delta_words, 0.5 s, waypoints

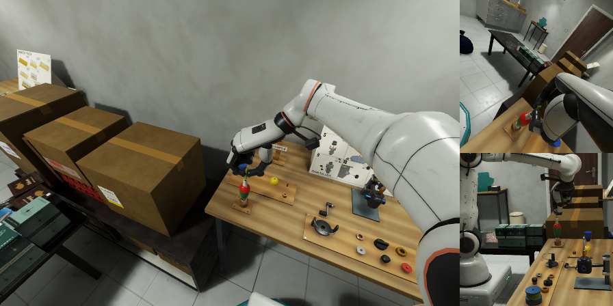R 50 445 402, -8 99 -6, -99 -8 9, 0, tips 24 55 154, 27 77 156, 9 64 89, -15 61 80, -31 59 72. Camera 607, 0 66 75, 100 0 0

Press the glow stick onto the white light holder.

R right 1 down 9 tipaway 0 open 1t501508496i501493496m500499501r500500500l501500500
